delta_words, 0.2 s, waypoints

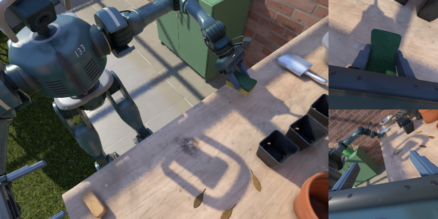R -303 441 90, 83 16 54, 47 32 -82, 110. L 234 599 499, 50 73 -47, -68 0 -73, 52. Camera 688, -8 84 54, 99 10 0

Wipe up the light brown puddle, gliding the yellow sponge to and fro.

L right 0 close 1
